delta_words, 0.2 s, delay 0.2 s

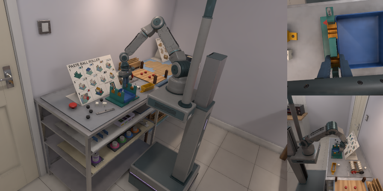R -56 707 1436, 17 98 -13, -59 0 -81, 19. Base. Camera 804, 6 48 88, 99 -12 0

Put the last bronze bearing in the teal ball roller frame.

R down 1 tipaway 0 open 10 B500500500
